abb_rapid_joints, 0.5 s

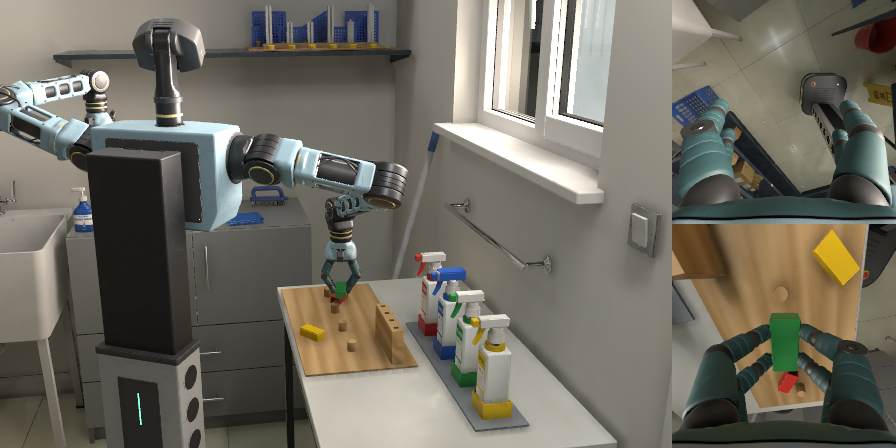R joints 37 80 -69 121 -115 68 118, 343 -325 119, 1 0 -100, -29 96 0, 23, tips 18 -18 130, 19 21 131, -19 20 130, -19 -18 130. L joints 29 111 -13 117 114 -96 111, 342 410 436, 0 0 -100, 0 -100 0, 112, tips 19 66 131, 19 -66 131, -19 -66 131, -19 66 131. Torso joints 830. Base. Camera -1424 -889 840, 91 30 -28, 31 -95 0
T_ROB_R: MoveAbsJ [36.8,79.7,-69.0,121.1,-115.2,67.8,117.8], vmax, fine, tool0;
T_ROB_R: g_MoveTo 22.6;
T_ROB_R: Set_thumb [18.4,-18.2,129.8];
T_ROB_R: Set_index [18.6,20.6,130.7];
T_ROB_R: Set_middle [-18.6,20.4,130.5];
T_ROB_R: Set_ring [-18.6,-18.5,130.0];
T_ROB_L: MoveAbsJ [29.0,111.1,-13.2,117.5,114.4,-96.2,111.0], vmax, fine, tool0;
T_ROB_L: g_MoveTo 111.7;
T_ROB_L: Set_thumb [18.6,66.1,131.0];
T_ROB_L: Set_index [18.6,-66.1,131.0];
T_ROB_L: Set_middle [-18.6,-66.1,131.0];
T_ROB_L: Set_ring [-18.6,66.1,131.0];
Set_torso [829.7];
Set_base [0.0,0.0,0.0];

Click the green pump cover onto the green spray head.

T_ROB_R: MoveAbsJ [39.8,113.9,-67.4,130.0,-91.6,59.6,65.2], vmax, fine, tool0;
T_ROB_R: g_MoveTo 7.6;
T_ROB_R: Set_thumb [18.4,14.6,110.4];
T_ROB_R: Set_index [18.6,-27.8,94.8];
T_ROB_R: Set_middle [-18.6,-26.8,96.6];
T_ROB_R: Set_ring [-18.6,26.3,97.4];
T_ROB_L: MoveAbsJ [28.8,111.0,-13.1,117.4,114.4,-96.2,111.1], vmax, fine, tool0;
